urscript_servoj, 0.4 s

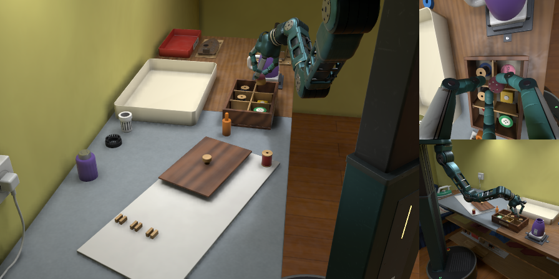R joints 31 31 82 39 -66 138, 620 -208 924, 34 7 -94, -92 -17 -35, 27, tips 0 -16 149, 21 12 152, -22 13 152. Torso joints 685. Base. Camera -584 822 1616, 70 -47 -53, -56 -83 -1
servoj([0.5366, 0.5421, 1.4310, 0.6810, -1.1520, 2.4172])
rq_move(208)
set_thumb([0.000, -0.016, 0.149])
set_index([0.021, 0.012, 0.152])
set_middle([-0.022, 0.013, 0.152])
set_torso([0.685])
set_base([0.000, 0.000, 0.0000])

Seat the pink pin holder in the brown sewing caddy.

servoj([0.5583, 0.5528, 1.4050, 0.6667, -1.1354, 2.4160])
rq_move(234)
set_thumb([0.000, -0.017, 0.149])
set_index([0.009, 0.005, 0.147])
set_middle([-0.011, 0.007, 0.147])
set_base([0.000, 0.000, 0.0002])
